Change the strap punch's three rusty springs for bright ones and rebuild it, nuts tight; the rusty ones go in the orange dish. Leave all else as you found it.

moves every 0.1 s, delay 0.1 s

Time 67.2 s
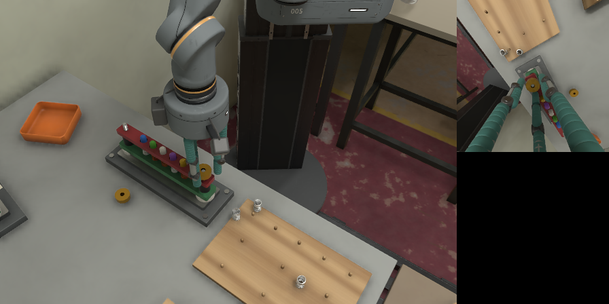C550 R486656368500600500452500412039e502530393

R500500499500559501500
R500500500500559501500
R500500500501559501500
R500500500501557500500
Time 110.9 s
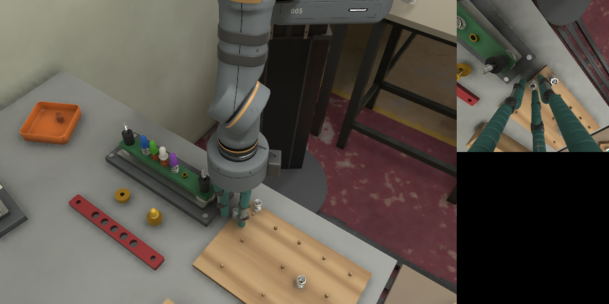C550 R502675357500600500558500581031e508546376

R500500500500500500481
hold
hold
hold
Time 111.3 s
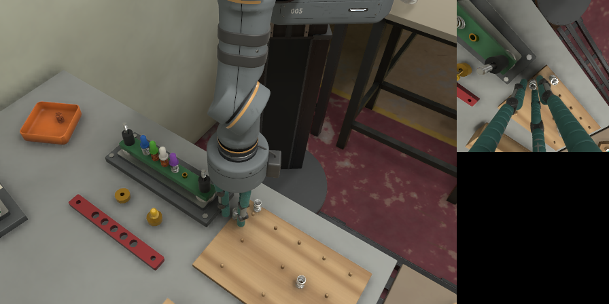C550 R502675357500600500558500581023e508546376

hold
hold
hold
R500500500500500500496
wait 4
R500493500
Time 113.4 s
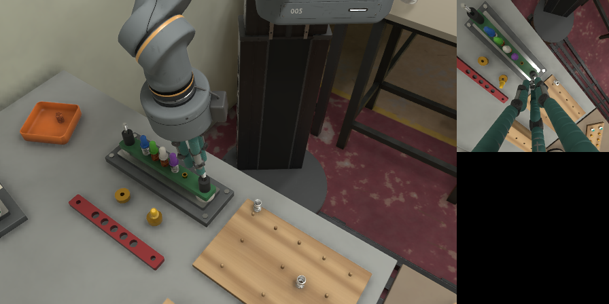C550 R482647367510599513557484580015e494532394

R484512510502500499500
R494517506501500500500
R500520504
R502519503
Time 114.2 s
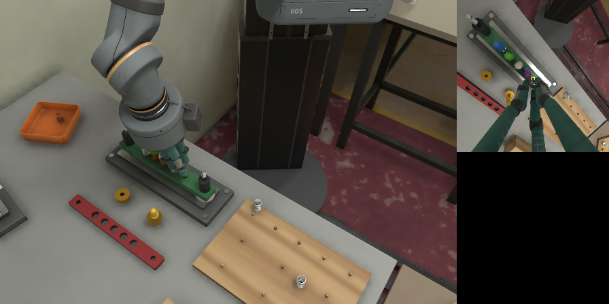C550 R474659373512598517557479579015e485540392

hold
R501504500
R502508501
R502509502
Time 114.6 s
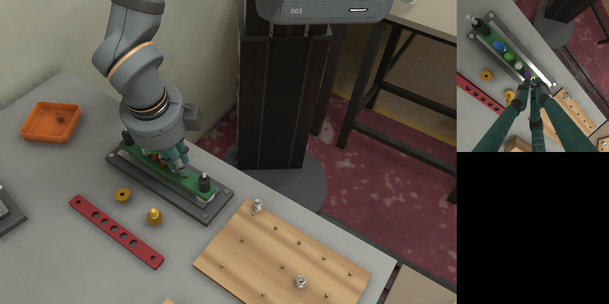C550 R474659374512598517557479580015e485540392

R501508501
R500506501
R500505501
R501504501
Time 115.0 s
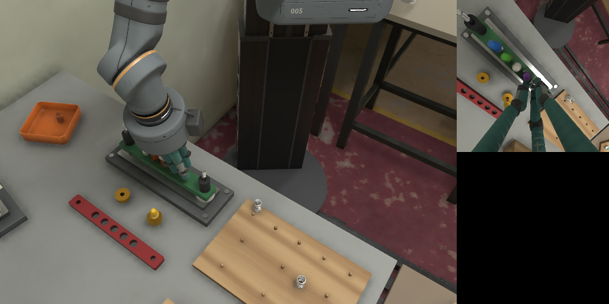C550 R475663374512598517557479579015e484542390

R501503501
R501503501
R500503500
hold
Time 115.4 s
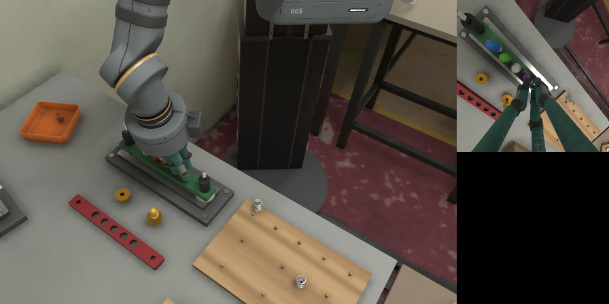C550 R475664374512598517557479580015e484543390

hold
hold
R500500500500500500522
hold
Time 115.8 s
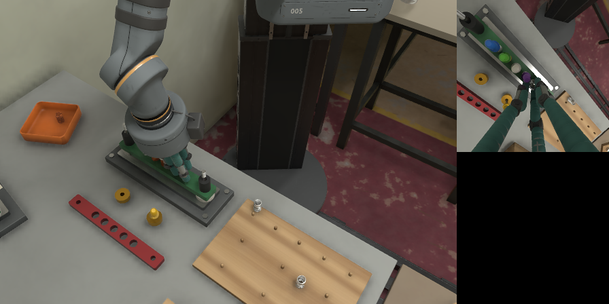C550 R475665374512598517557479580015e484543390

hold
hold
hold
hold
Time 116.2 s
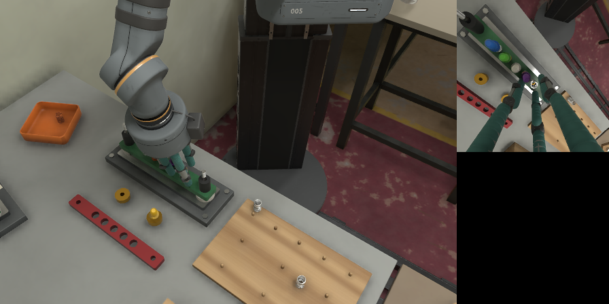C550 R475665374512598517557479580037e484543390

hold
hold
R500494499
R499488498
R497480497
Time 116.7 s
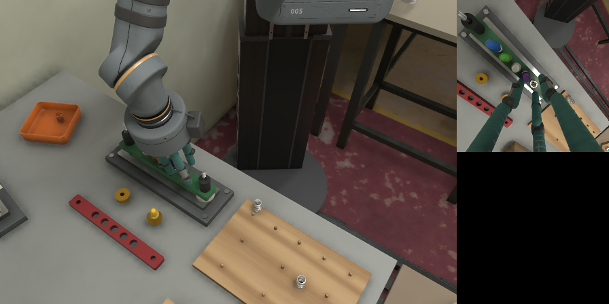C550 R475663374512598517557479579037e484543390

R497475496
R495475491501500502500
R493479485502500504491
R490486472503499506500
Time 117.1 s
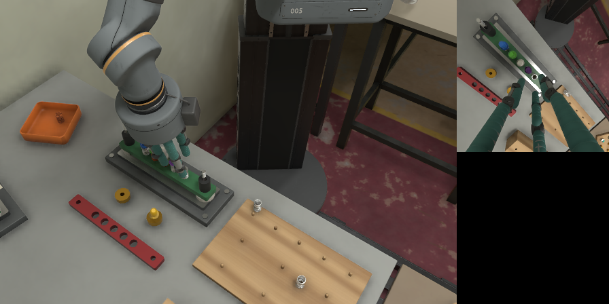C550 R473653371510598517557480579037e486538393

R485494461504499508500
R484501459504499508500
R485506463504499508500
R487515475503499507500
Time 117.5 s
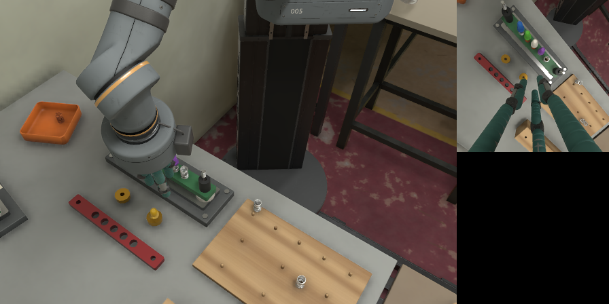C550 R467651355500597523558482579028e490545384

R490523487502499507500
R493524497501499506500
R496519501500499504500
R499510502500500502500
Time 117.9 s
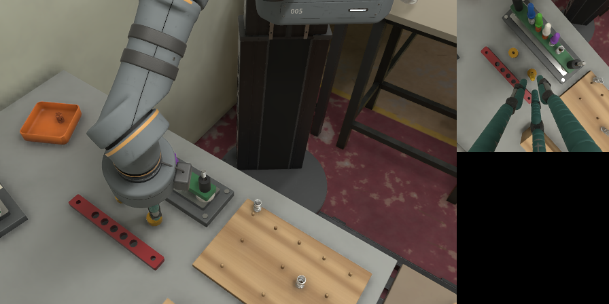C550 R464658351491596527559483579028e492556377

hold
R500500500
hold
R500501500
R500506502500500501500
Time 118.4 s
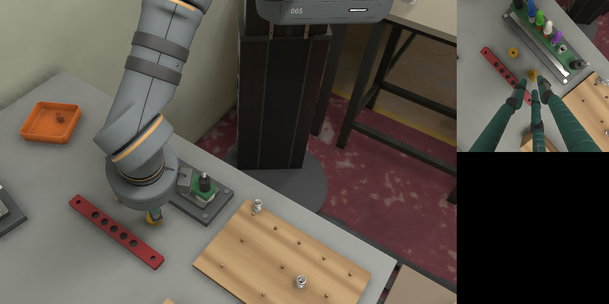C550 R463661351490596527559485579028e492557376

R500511504
R499514504499499501500
R498515504
R498514504500500501500
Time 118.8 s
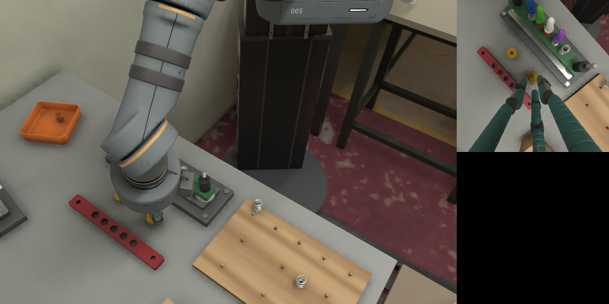C550 R463666353488596526559486579028e492558376

R498512503
R499508502
R499503501
hold
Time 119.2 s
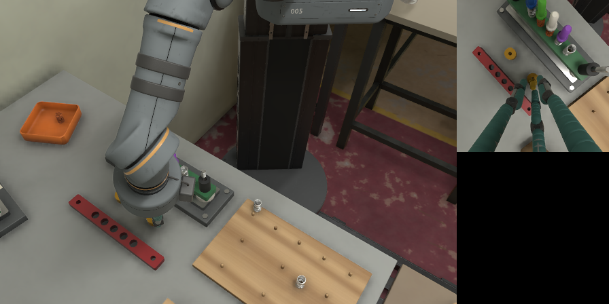C550 R462670354487596526559486579028e491561375

R500500500500500500479
hold
hold
hold
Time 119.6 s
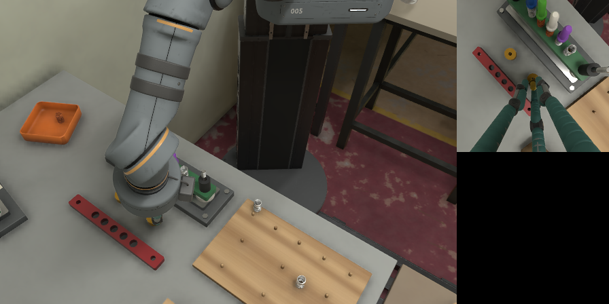C550 R462671354488596526559486579016e491561375

hold
hold
hold
hold
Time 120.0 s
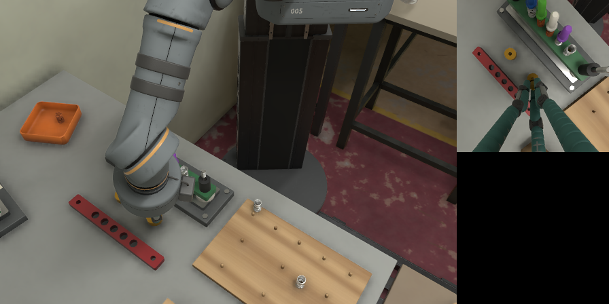C550 R462670354487596526559486579011e491561375

hold
hold
R501496499
R501492498
R502488497
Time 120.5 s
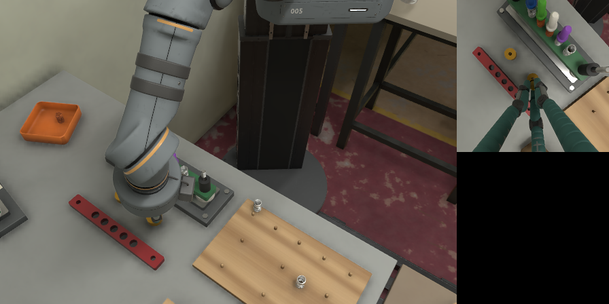C550 R462670354487596526559486579011e491561375

R502487496
R502488496
R501490497
R500494499
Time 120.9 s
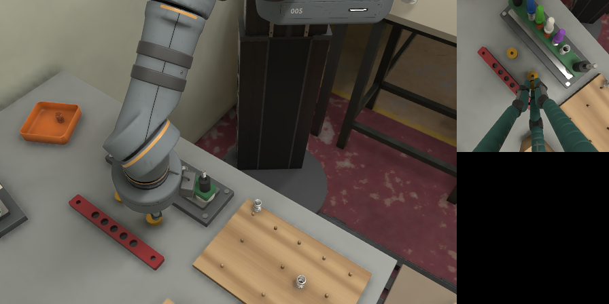C550 R463665352487596526559486579011e492558376

hold
hold
hold
R501492499499500499500
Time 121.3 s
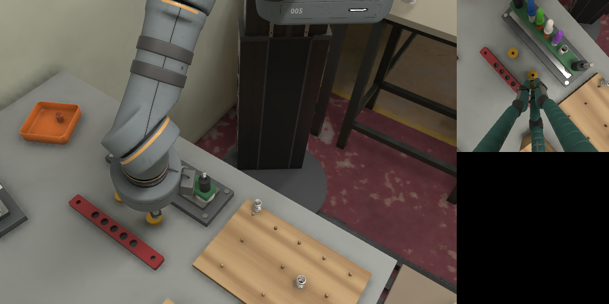C550 R463663352487596526559486579011e492557376

R502483497497500498500
R504470497495500498500
R507461499494500497500
R510458505493500496500
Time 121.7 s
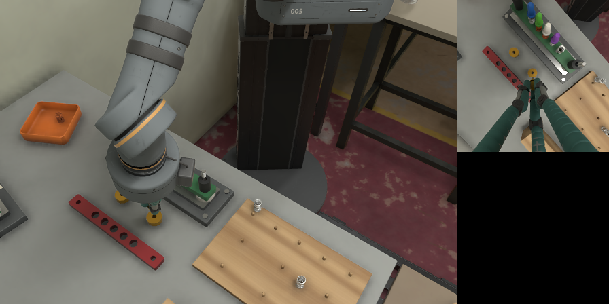C550 R464656351489597522559489580011e493551379

R511463514493500496500
R513476526494500496500
R515488535495500496500
R516497542494500496500
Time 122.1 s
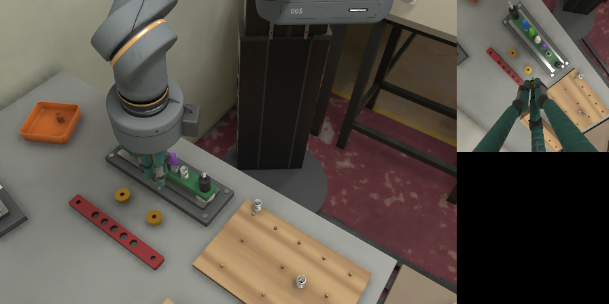C550 R469641356494599511558495581011e495533392

R515502543494500496500
R511508534495501497500
R507513521497501497500
R504516509
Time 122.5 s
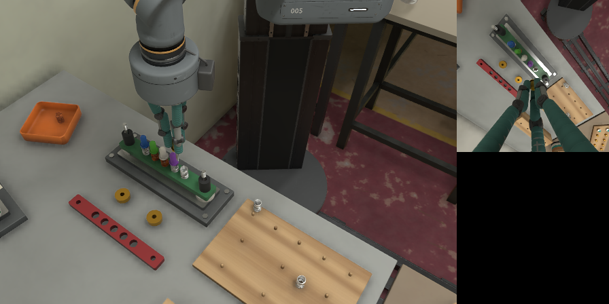C550 R475641373498600501558500581011e496523406

R501515503
R500509501
hold
hold
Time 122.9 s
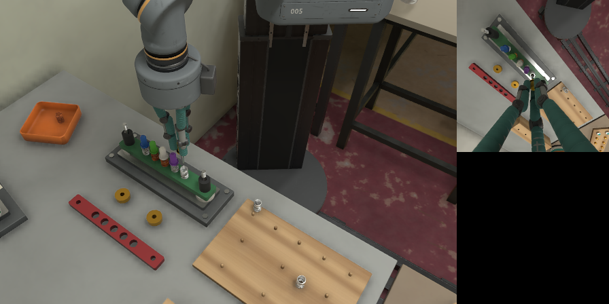C550 R476647376500600500559500581011e494525405

hold
R500507500
R500515500
R500520499
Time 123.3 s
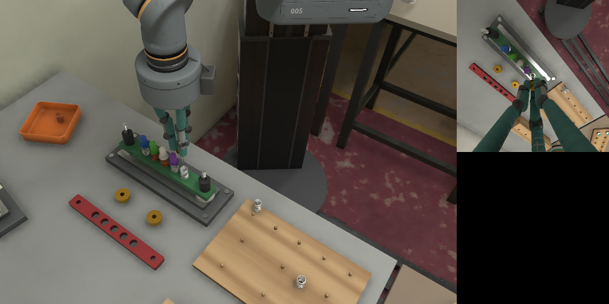C550 R476648376500600500559500581011e493525404

R500520499
R500516500
R500510500
R500504500
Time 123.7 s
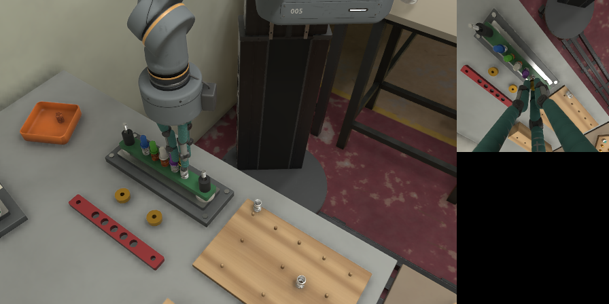C550 R476656376500600500559499581011e490530399

R500501500
hold
hold
R500504500
R500508500
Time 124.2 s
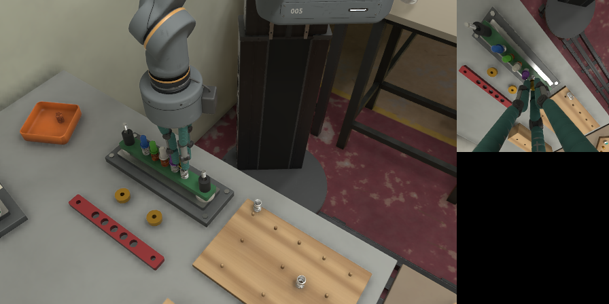C550 R476657376500600500559500581011e490531399

R500508499
R500505499500500500510
R500502500500500500506
hold
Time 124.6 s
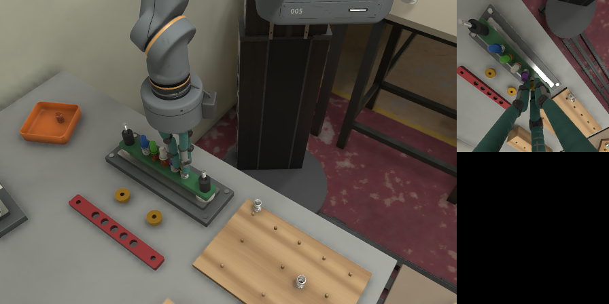C550 R476660375500600500559500581012e489533397

hold
hold
hold
R500494500
R500488500
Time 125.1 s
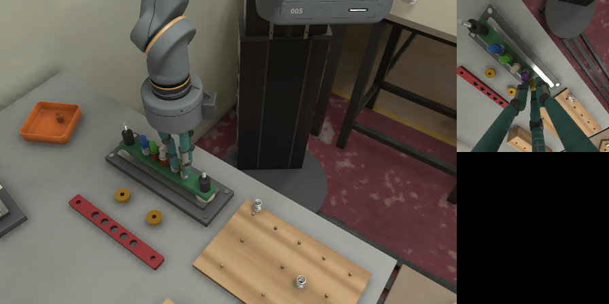C550 R476660375500600500559499581017e489533397

R500483501
R498480502
R492483506
R485488510500500500500
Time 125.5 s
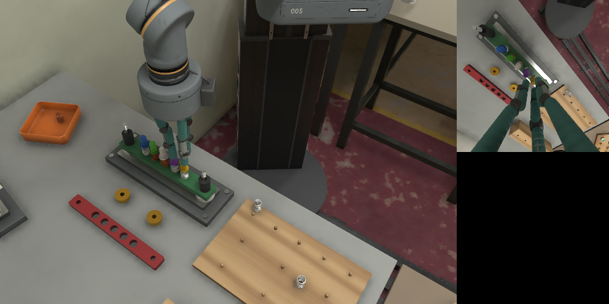C550 R475652376500600500558500581017e491528401

R479494514
R477499515
R484504512
R491506507
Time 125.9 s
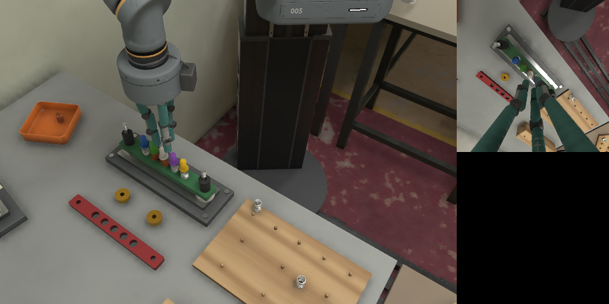C550 R467650381500600500558500581017e487526407

R497505502
R499502500
hold
hold
R500505500
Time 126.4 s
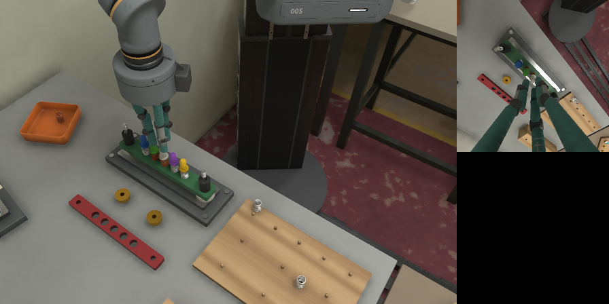C550 R465652383500600500559500581017e484528407

R500510500
R500513500
R500514500
R500512500
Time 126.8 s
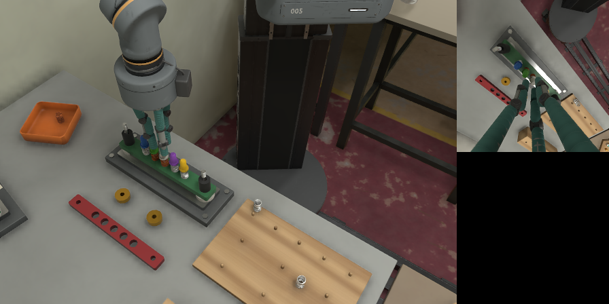C550 R465655383500600500559500581017e483530405

R500510500
R500507500
R500504500
hold
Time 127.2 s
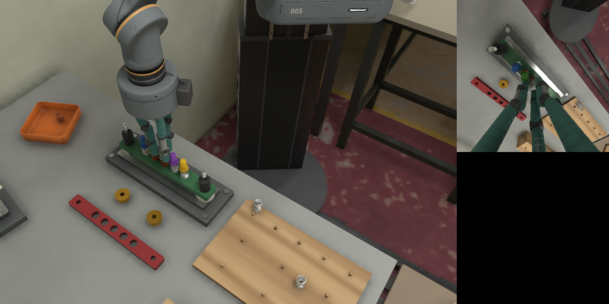C550 R465660383500600500559500581017e481533403

R500500500
R500500500500500500490
hold
hold
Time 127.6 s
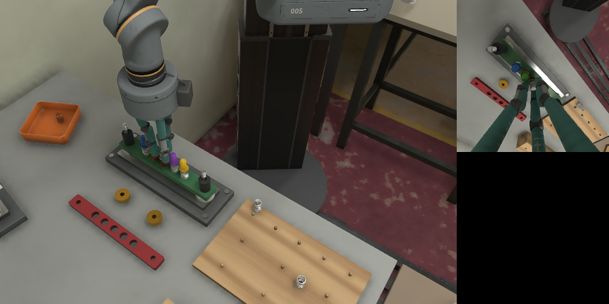C550 R465660383500600500559500581017e481533403

hold
hold
hold
hold
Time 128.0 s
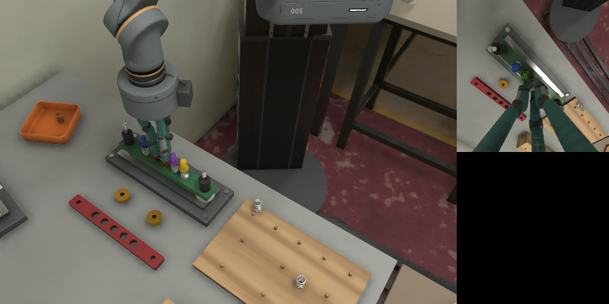C550 R465660383500600500559500581011e481533403

hold
R500494500
R500487500
R500478500
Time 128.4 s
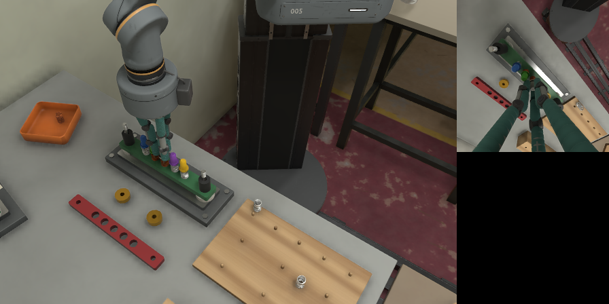C550 R465659383500600500559500581011e481532403

R500471500
R501467500
R499468499501500500500
R494475493503500501500
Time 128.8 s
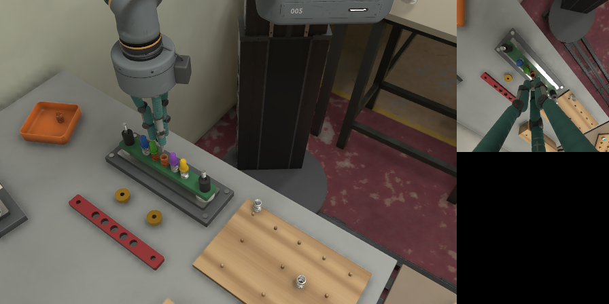C550 R465646383500600500559500581011e486525410

R488484485504499501500
R479493474506500502500
R472499467506500503500
R472505468506500503500
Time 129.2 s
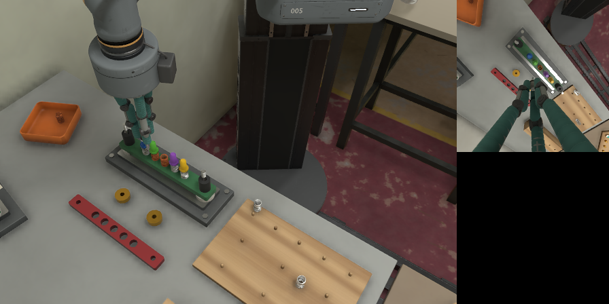C550 R458639375498600507558495581011e487526408

R475511474505500503500
R479523482505500503500
R482535489505499504500
R487540496505499504500
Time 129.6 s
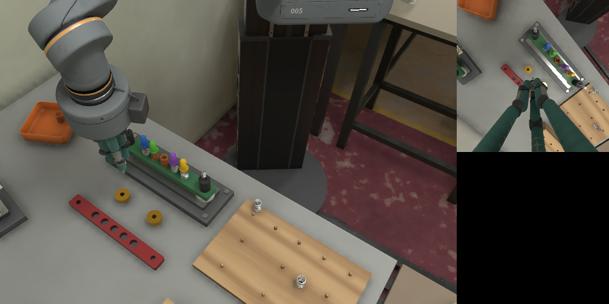C550 R448647365495598517559490580011e481540394

R492538501505500503500
R496529503504500502500
R498519503502500502500
R499509501
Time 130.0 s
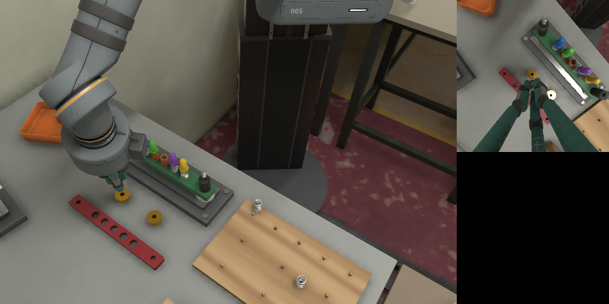C550 R445662365491597524559486580011e478553386

hold
hold
hold
hold
R499505502
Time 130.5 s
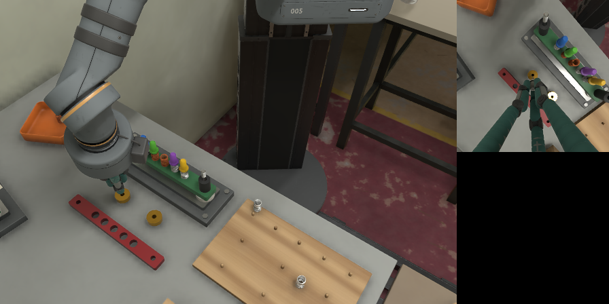C550 R445663366490597524559486580011e478554386

R499510503
R499511503
R499509502
R499505501
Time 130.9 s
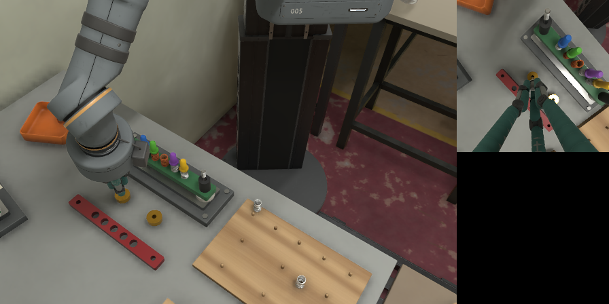C550 R444667367490597524559486579011e477556385

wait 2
R500500500
R500501500
R500504501
R500507501
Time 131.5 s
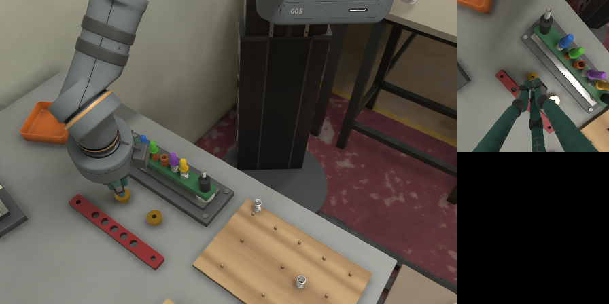C550 R444668367490597524559486580011e477557385

R500507501
R499505501501500500517
hold
hold
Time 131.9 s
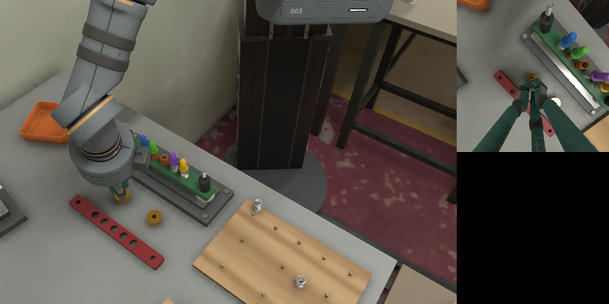C550 R444670367490596524559486579012e476559385

hold
hold
hold
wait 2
R501493498
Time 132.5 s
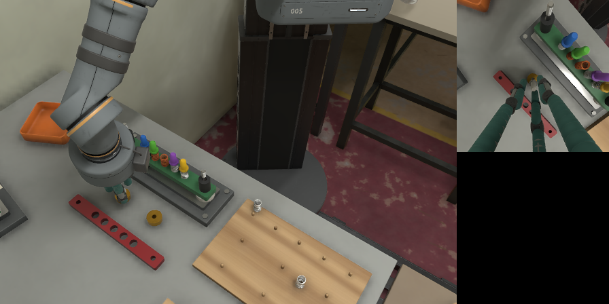C550 R444671367490596525559486579028e476559385

R502484496
R504473494499500498500
R506466494498500495504
R509464497498501494500
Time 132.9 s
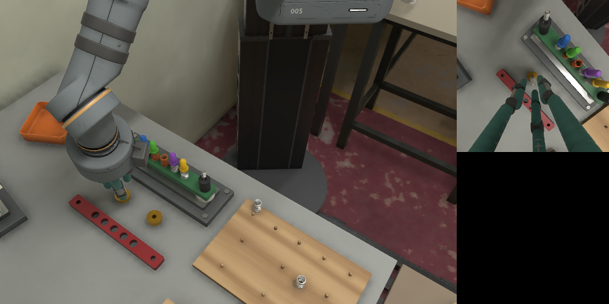C550 R445664366491597524559486580028e478555386

R514469504498501494500
R520480514498501493500
R524491522498501493500
R526497527498501492500
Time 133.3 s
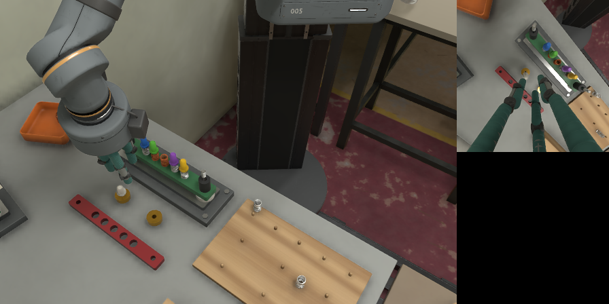C550 R451651367500598520558483580032e479545392

R527500527498501492500
R519504521499501494500
R512507513499500496500
R505505505
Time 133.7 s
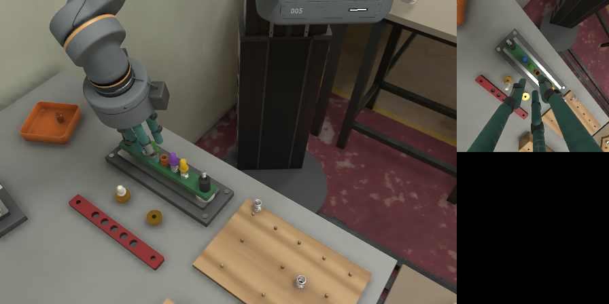C550 R461651378510598517558480579032e480537399

R501502501
hold
hold
R501507501
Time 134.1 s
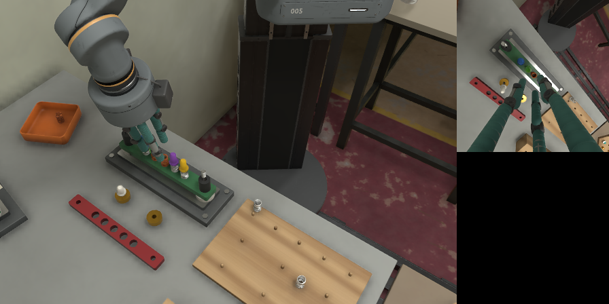C550 R463652379512598517557480580032e479537399

R501515503
R502520504
R503522504
R502518503500500500500
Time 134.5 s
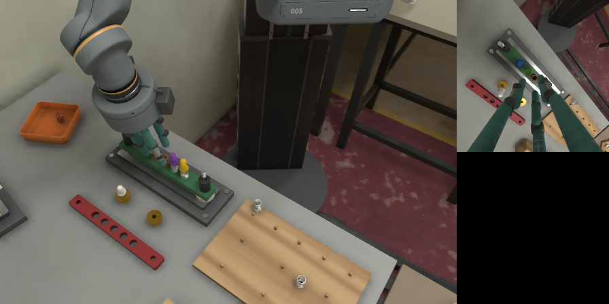C550 R463658381512598517557479580032e478539397

R501512503
R501509502
R501508501500500500490
R501504501
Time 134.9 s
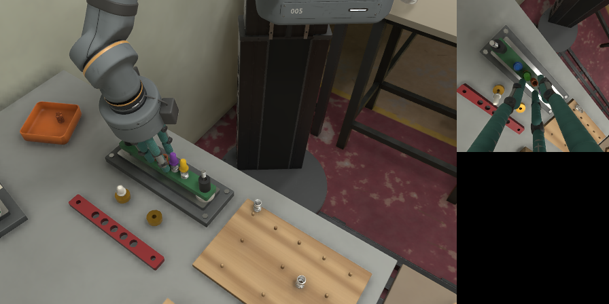C550 R464664382512598517557479580032e476543395

hold
hold
hold
R500500500500500500489
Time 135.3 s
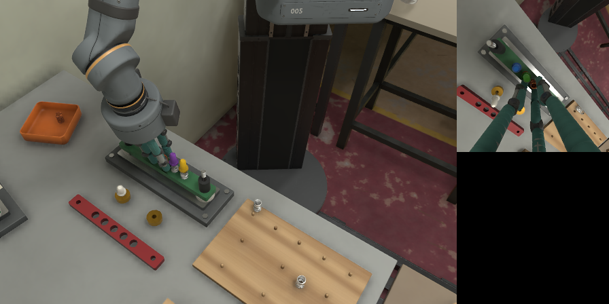C550 R464665382512598517557479580022e476544395

hold
hold
hold
R500501500
